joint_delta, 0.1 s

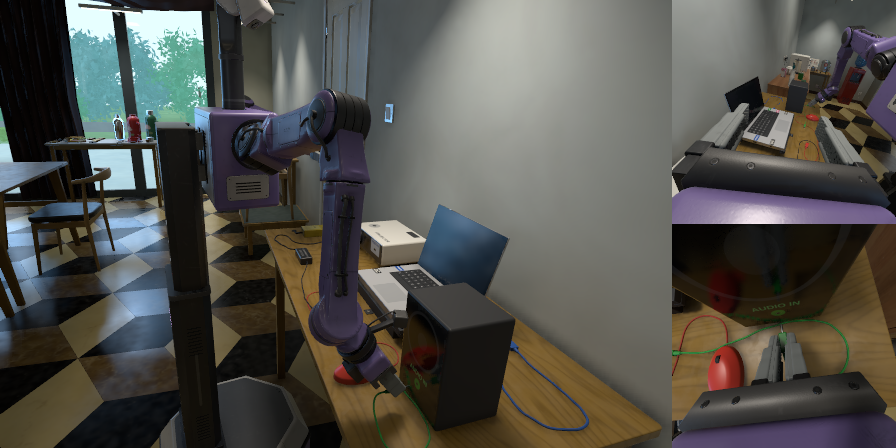R joints 152 64 -71 100 103 -54 35, 204 -644 64, 60 -6 -80, -9 -100 0, 11. L joints 133 68 31 125 36 -47 70, 415 90 378, 7 -99 -8, -100 -6 -3, 94. Torso joints 825. Base. Camera -168 -1138 585, 41 86 -31, 91 -42 3

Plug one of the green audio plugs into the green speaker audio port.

R500502505499502507499489 B500500500
